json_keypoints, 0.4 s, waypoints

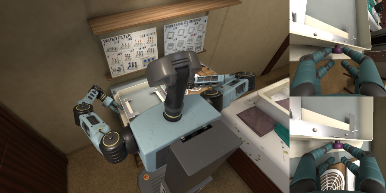R 471 -284 45, 59 35 -73, 78 -4 62, 22, tips 19 -19 131, 19 19 131, -19 15 130, -19 -15 130. L 484 139 44, -55 -51 -66, -78 3 62, 21, tips 19 17 131, 19 -20 131, -19 -16 130, -19 16 131. Base. Camera -188 204 828, 64 -27 -72, -44 -90 -6
{"right": {"points": [399.6, -325.5, 132.4, 454.4, -283.1, 32.3, 487.1, -284.8, 58.1], "thumb": [19.0, -19.0, 130.5], "index": [18.6, 18.9, 130.8], "middle": [-18.6, 15.2, 130.2], "ring": [-18.6, -15.3, 130.2]}, "left": {"points": [549.6, 200.2, 123.0, 467.5, 139.6, 56.5, 499.9, 138.1, 30.8], "thumb": [18.8, 17.3, 130.6], "index": [18.6, -20.3, 130.7], "middle": [-18.6, -15.6, 130.5], "ring": [-18.6, 15.7, 130.5]}, "base": [0.0, 0.0, 0.000]}

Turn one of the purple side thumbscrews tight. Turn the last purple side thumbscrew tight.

{"right": {"points": [451.4, -325.6, 157.8, 457.2, -281.2, 45.8, 481.1, -282.5, 49.1], "thumb": [19.0, -4.7, 126.1], "index": [18.6, -2.2, 122.4], "middle": [-18.6, -2.7, 123.1], "ring": [-18.6, 2.6, 122.6]}, "left": {"points": [501.5, 198.6, 145.8, 473.1, 136.6, 46.4, 496.6, 135.7, 43.1], "thumb": [18.9, 4.4, 126.0], "index": [18.6, 2.5, 122.4], "middle": [-18.6, 3.0, 122.6], "ring": [-18.6, -3.0, 122.6]}, "base": [0.1, 0.0, 0.000]}
